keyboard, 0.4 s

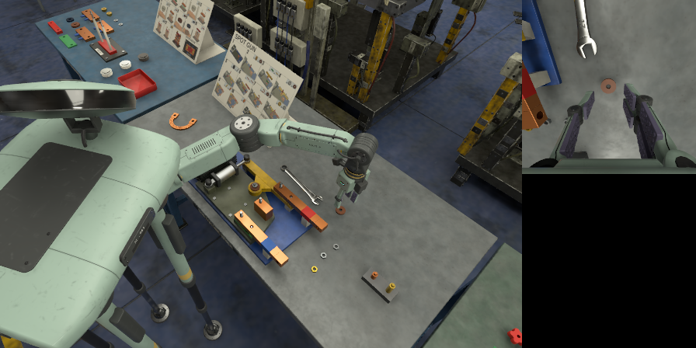R 279 934 630, -1 100 0, 84 0 55, 48. Base. Camera 1005, 0 79 62, 100 0 0

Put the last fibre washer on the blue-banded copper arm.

> f40 s1
